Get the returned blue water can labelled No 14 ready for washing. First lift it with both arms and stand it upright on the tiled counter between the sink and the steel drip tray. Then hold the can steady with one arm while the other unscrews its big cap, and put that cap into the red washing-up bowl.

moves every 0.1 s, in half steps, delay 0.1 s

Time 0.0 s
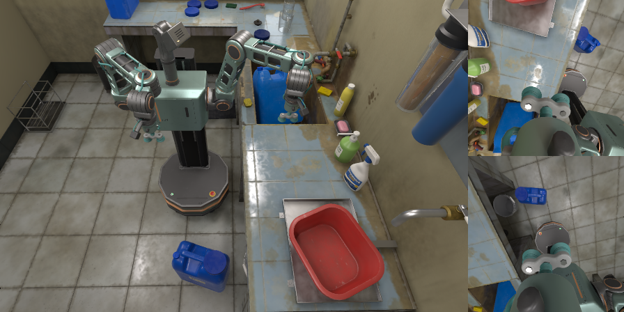C554 R429694408500600499400500498040e388648474 L558689428500600501400500499040e511645486

hold
R500496500 L500496500
R500488500e500488500 L500486500e500488500
R500474500e497472499 L500474500e499472498
R498462501e497460499 L498462501e498460497
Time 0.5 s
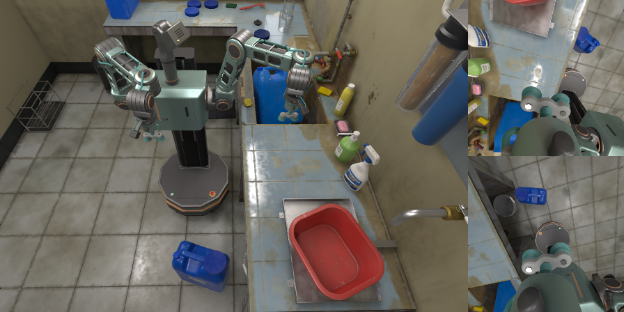C554 R430691408500600499400500498040e388646474 L558686428500600501400500499040e512643486

R498452501e503458501 L498454501e504458502
R498446501e508458505 L500448500e508458509
R501452502e505458504 L501452502e507458508
R503458501e500458500 L501456502e501458502
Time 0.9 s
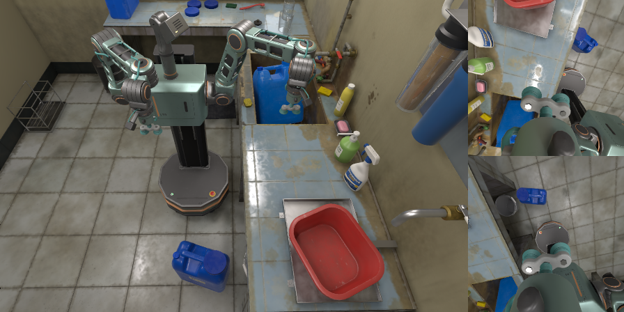C554 R429681409500600499400500498040e389637475 L558676428499600501400499499040e513634487

R500456500e500458500 L500454500e504458500
R497456499e500456500 L497454499e504458500
R497456499e500458500 L497456499e502458499
R500458500e500458500 L500458500e500458500
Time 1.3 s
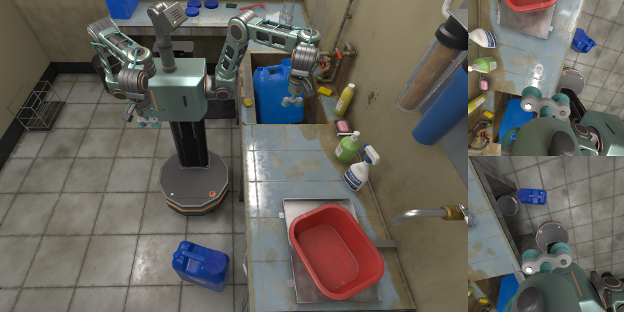C554 R429671408500600499400500498040e389627475 L558666428500600501400500499040e513625487

R500458500e500458500 L500458500e498458501
R500460500e499458498 L500460500e495456499
R500460500e499458498 L500460500e495456499
R500458500e500458500 L500458500e498458501
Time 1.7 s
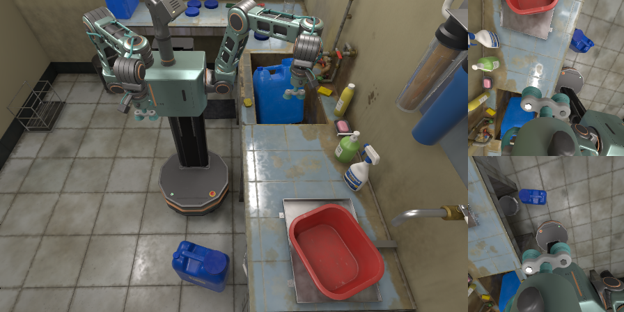C554 R430663408500600499400500498040e389618475 L558657428499600501400499499040e513615487

R498460501e500458500 L500458500e500458500
R498460501e497458499 L500460500e496458498
R500468500e492458495 L500468500e490458492
R500478500e492468495 L498478501e488468488
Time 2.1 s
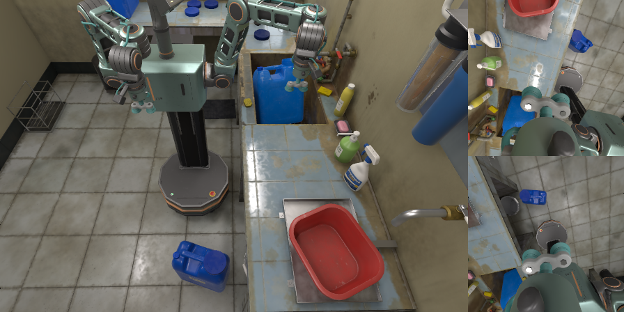C554 R430654409500600499400500498040e388610475 L558649428499600500400499499040e512606487

Le493484492
hold
hold
hold
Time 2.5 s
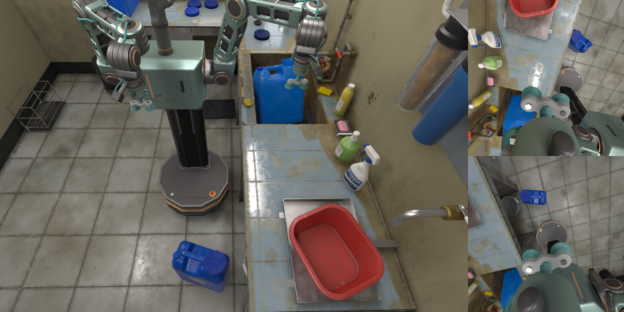C554 R429654408500600499400500498040e387607474 L558648428500600501400500499040e511604486

hold
R498510497499500498500 L490516494497498502500
R494522494499500494500 L477538486496494505500
R492534491499502491500 L466558478492492507500
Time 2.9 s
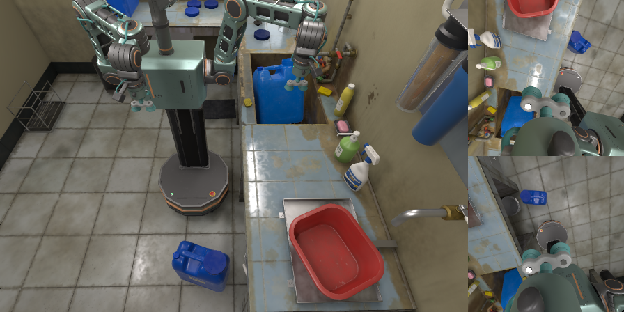C554 R430656408502600498400502498040e384608472 L557652427498600499400498497040e507604483

R489542490500502488500 L458572472492490510500
R488548488499502487500 L453582468490488511500
R491552489498502485500 L452590466487486513500
R494554490498502485500 L451594464487486513500
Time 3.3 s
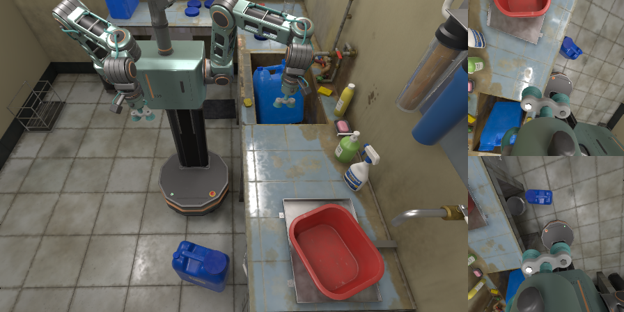C554 R427666406511599498401511500040e370610463 L547669421491599490401490488040e496607472

R494554490497502483500 L448594463487486513500
R493554488497502483500 L448594463485486514500
R491554489498502485500 L448594463485486514500
R491552489498502485500 L445592463485486514500
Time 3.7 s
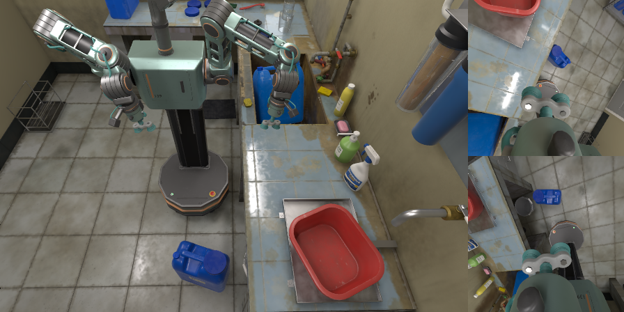C554 R426677403522597496403523501040e356616454 L536690413483596479404479480040e490610464

R493552488497502483500 L445592463483486515500
R494554490497504483500 L445592463484486516500e497528455
R494554490497504483500 L444590461484486516500
R493554488497502483500 L444590461484486516500
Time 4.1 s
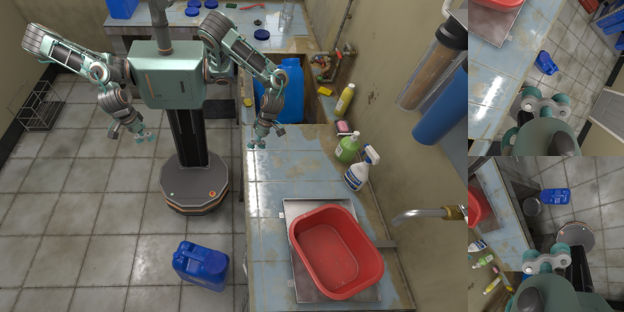C554 R425689401534594493406534503040e346624448 L525710405476591467410466473040e489616455

R490556487499502482500e450548471 L444590461482484517500
R491556489499502482500e450552471 L442588462482484517500
R493556488497502483500 L440586461481486518500
R491556489496502481500 L440588461481486518500
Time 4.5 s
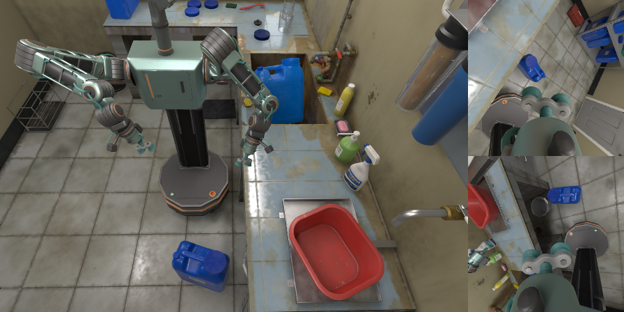C554 R423701398545589491411546504040e336634442 L512729397470583453418452469040e492625444

R491558489498502480500 L440590461482484520500e520570437
R493558488498502480500 L438588462480484521500e520578437
R493560488498502480500 L437586461478484522500e524588439
R491562489497502479500 L438586462478484522500e526596442
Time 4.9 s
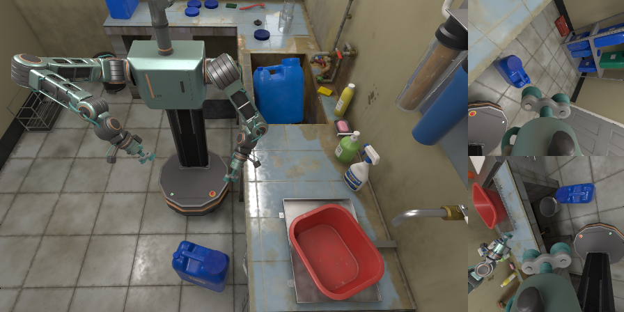C554 R421713395558581489419558504040e328646438 L499749389465570438430437468040e496642430

R490562487498504478500 L439588464479484524500e528608446
R490566487498504478500 L438590467478484525500e526620450
R490568487497502476500 L438590467478484525500
R490570487497502476500 L439590469476484526500
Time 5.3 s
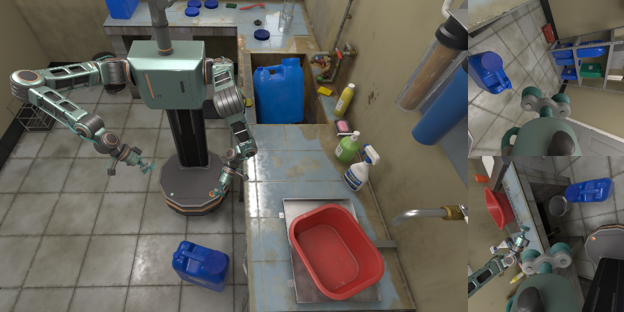C554 R419727392570570486430571504040e320661435 L486768383462554424445421471040e501666420

R490574487496504474500 L440592470476484526500
R489578486496504474500 L444594473477484528500
R486584485497504472500 L445596477475484529500
R485590483498504469500 L450598483475484529500e483676522
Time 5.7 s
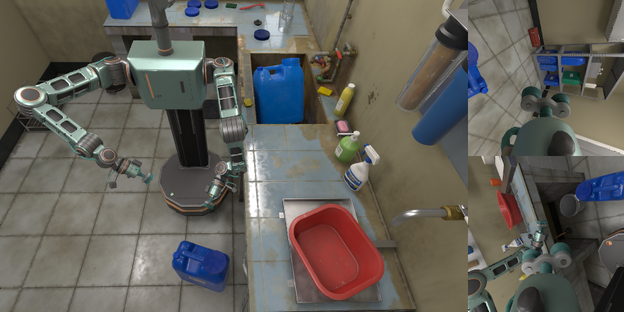C554 R417744389581555483444583504040e314679434 L474788377464533413465408480040e503700418

R484594481498506469500 L455600487475486529500
R481602479495506468500 L461600493475488529500
R482608478495506468500e505622509 L471600499479488527500
R483610480495508468500 L484594505484492524500
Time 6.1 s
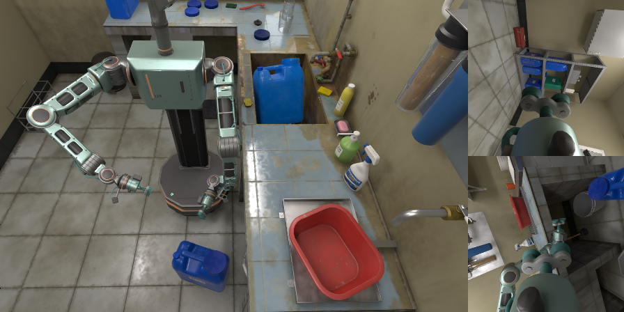C554 R413766384591535479465594504040e314702435 L465810376469511406485401493040e499735429

R483610480496508470500 L493586509486494520500
R484610477497508472500 L504578511490498515500
R487608478495508473500 L513572513494500510500
R489600478495508475500 L519562512497502507500
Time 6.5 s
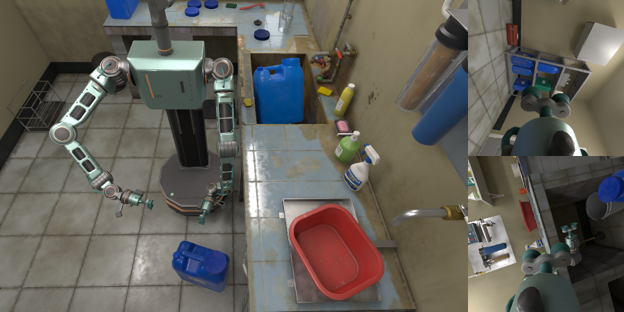C554 R409789379595515473485599502040e323729438 L466827378471501404497400500040e497758448

R491586482495506480500 L521550511500502504500
R494568485498506485500 L520538509501502502500
R495554487500506488500 L517530509503502501500e498518532
R498536489499504491500 L510522506503502501500e498506513
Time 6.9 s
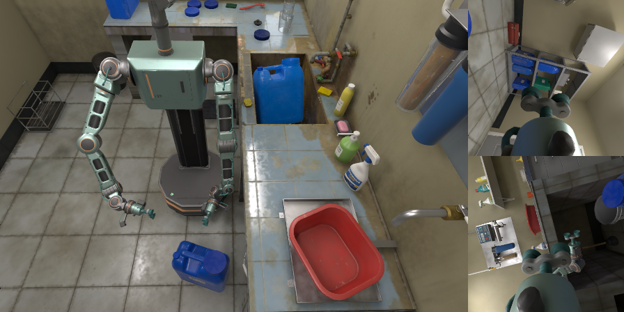C554 R407805376595503470497600500040e338750445 L470836381469500405500400500040e496767461

R499526494499502494500 L508514502e499502503
R500512496
L500502500500500500500
hold
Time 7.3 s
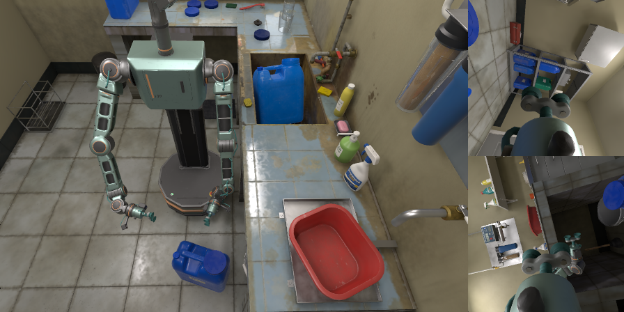C554 R407808375595500469500600500040e345755448 L471838381469500405500400500040e496767461

hold
R499500498
R500506500e496504500 L500506500e502504499
R500516500e496514500 L500516500e502514499
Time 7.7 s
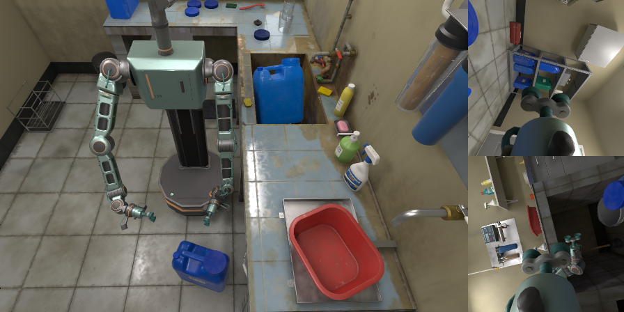C554 R407809375595500469500600500040e345755448 L471838381469500405500400500040e496768462

R500526500e496526500 L500526500e500526500
R500536500e500536500 L500536500e501536502
R500546500e508546502 L500546500e498546508
R500556500e519554505 L500556500e493552516
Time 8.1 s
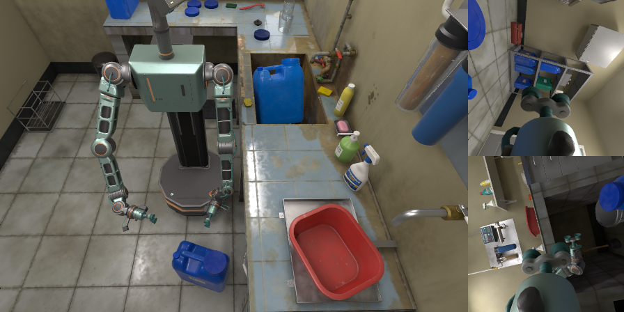C554 R407817375595500469500600500040e346763448 L471846381469500405500400500040e496775462

R502550499e511548503 L500550500e496548509
R502540499e500542500 L500542500e500542500
R499538498e497540499 L502542499e501540497
R500542500e500542500 L500544500e500542500
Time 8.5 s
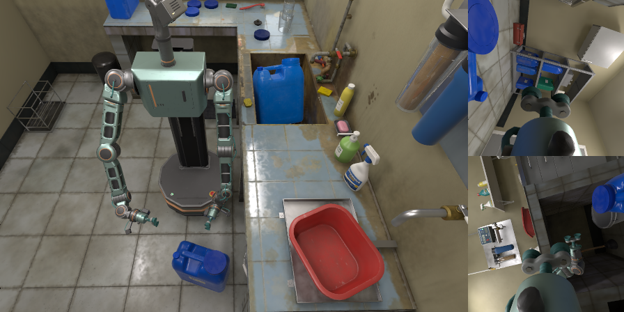C554 R407827375595500469500600500040e347772448 L471856381469500405500400500040e495785463

R501544502e503544501 L500544500e499544503
R500540500e497542499 L500540500e502542499
R500540500e497542499 L500540500e501542497
R500542500e498542501 L502542499e500542500
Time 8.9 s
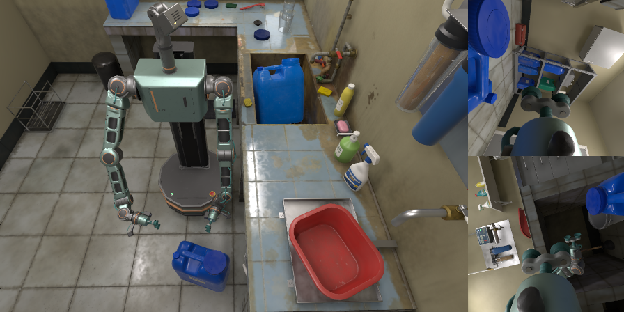C554 R407836375595500469500600500040e347782448 L471865381469500405500400500040e495794463

R501544502e503544501 L500544500e499542503
R500542500e503542501 L500542500e498542501
R500540500e500542500 L500542500e500542500
R500538500e495540499 L500540500e502540496
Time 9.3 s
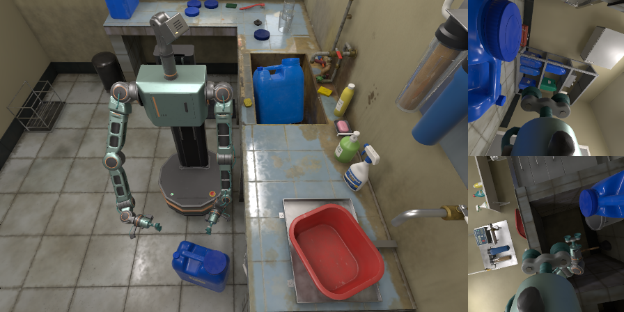C554 R407845375595500469500600500040e347791448 L471874381469500405500400500040e495803464

R500542500e497542499 L500542500e502542499
R500544500e500544500 L500542500e500544500
R500544500e500544500 L500542500e500544500
R500538500e493540500 L500538500e502540496
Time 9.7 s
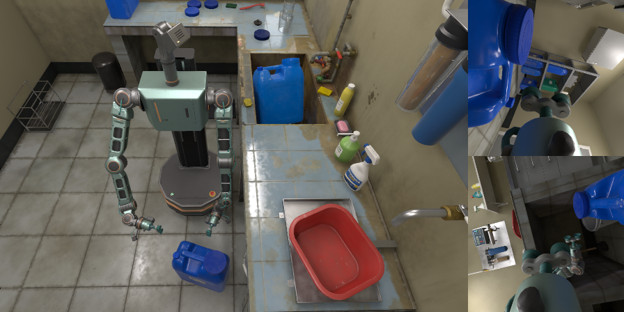C554 R407854375595500469500600500040e347800448 L471883381469500405500400500040e495812463

R500530500e482532497 L500532500e506534487
R500518500e484522496 L500520500e505522485
R500508500
L500500500
